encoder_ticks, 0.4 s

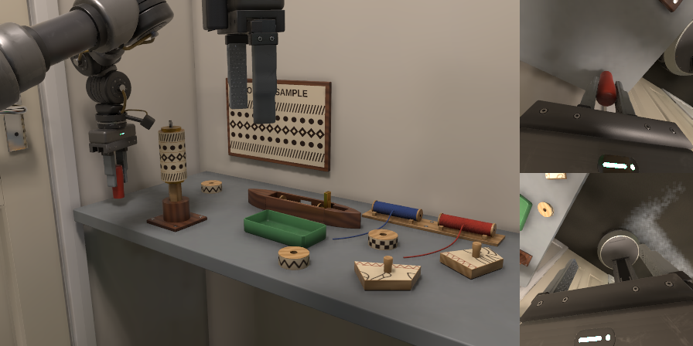R joints 153 -14 -131 87 -26 62 -154, 453 62 299, 0 0 -100, 0 -100 0, 110. L joints 114 31 99 95 66 19 -75, 285 702 64, 0 0 -100, -59 -81 0, 28. Torso joints 597. Base. Camera 330 -474 366, 23 94 -25, 97 -24 -2
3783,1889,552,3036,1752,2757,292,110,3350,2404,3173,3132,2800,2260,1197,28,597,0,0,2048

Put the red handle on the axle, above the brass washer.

3782,1889,552,3037,1753,2756,292,110,3469,2334,3080,3140,2837,2379,1265,0,598,0,0,2048
